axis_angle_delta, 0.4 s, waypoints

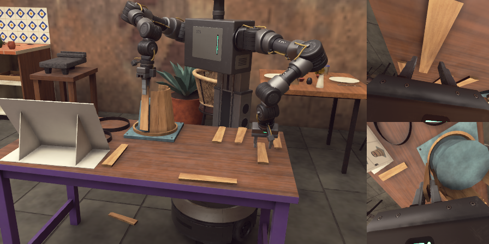R 528 -22 977, 10 4 -99, -91 -39 -11, 13. L 257 486 787, -34 -25 -91, 60 -80 -1, 54. Base. Camera 1495 1272 1380, -65 -69 -33, -73 68 2

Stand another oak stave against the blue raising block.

right position: -1.8 -0.8 -2.0; rotation: 0.18 -0.98 -0.09 0.6; gripper: 0.0
left position: 0.0 0.0 -2.9; rotation: -0.06 -0.99 0.12 0.1
base: 0.0 0.0 0.0
